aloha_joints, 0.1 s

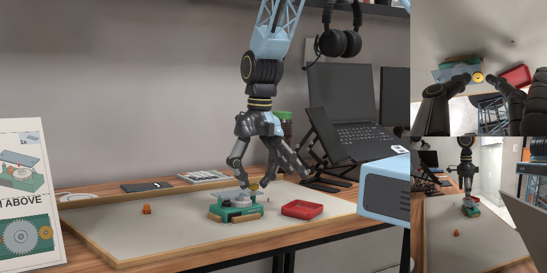R joints -9 33 -19 121 21 29 87, 606 -67 104, 0 -1 -100, -38 -93 0, 31, tips 0 -28 176, 30 122 160, 0 26 178, -30 125 157. Torso joints 477. Base. Camera -203 962 422, 68 -71 -16, -72 -70 5
[-0.155, 0.575, -0.329, 2.112, 0.363, 0.503, 1.513, 0.20, 0.000, -0.028, 0.176, 0.030, 0.122, 0.160, 0.000, 0.026, 0.178, -0.030, 0.125, 0.157, 0.477, 0.000, 0.000, 0.000]

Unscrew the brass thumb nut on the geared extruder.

[-0.262, 0.601, -0.458, 2.108, 0.493, 0.539, 1.873, 0.20, 0.000, -0.028, 0.175, 0.030, 0.126, 0.155, 0.000, 0.025, 0.177, -0.030, 0.124, 0.157, 0.477, 0.000, 0.000, 0.000]
